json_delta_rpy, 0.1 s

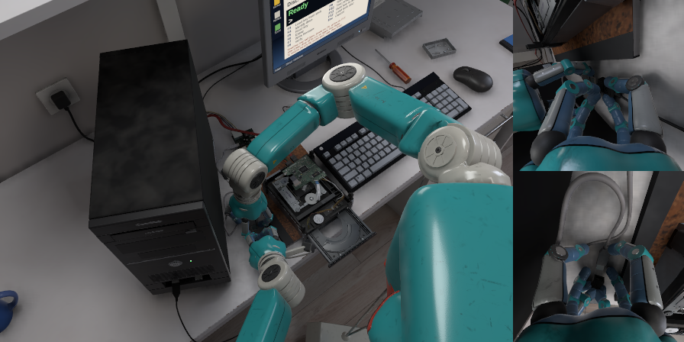R 416 -284 15, 3 6 -100, -100 1 -3, 40, tips 0 -27 124, 27 0 123, 0 26 123, -27 0 123. L 382 -242 25, 33 -69 -65, -83 11 -54, 11, tips 0 20 122, 6 0 117, 0 -5 116, -18 0 122. Camera 269 138 937, 14 -52 -84, -99 -16 -7

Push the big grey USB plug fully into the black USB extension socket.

{"right": {"position": {"x": -1.5, "y": 0.2, "z": -0.5}, "rotation": {"roll": -0.8, "pitch": -0.3, "yaw": 0.5}, "grip": 0.27, "thumb": {"thumb_x": 0.0, "thumb_y": 1.5, "thumb_z": -0.5}, "index": {"index_x": -1.1, "index_y": 0.0, "index_z": 0.0}, "ring": {"ring_x": 1.1, "ring_y": 0.0, "ring_z": -0.1}}, "left": {"grip": 0.00}}
